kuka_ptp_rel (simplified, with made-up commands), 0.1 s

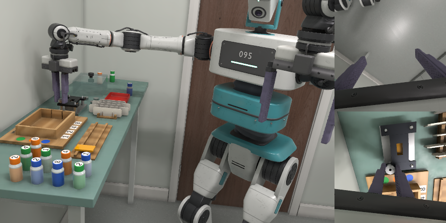R joints 86 57 -76 49 -99 96 146, 523 -561 63, 0 0 -100, -42 91 0, 23. L joints -36 134 49 95 124 -90 36, 445 294 229, 0 0 -100, 0 100 0, 128. Torso joints 326. Base. Camera 1091 481 457, -71 -61 -34, -67 74 9

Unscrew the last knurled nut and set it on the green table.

R: GRIP(0.1)
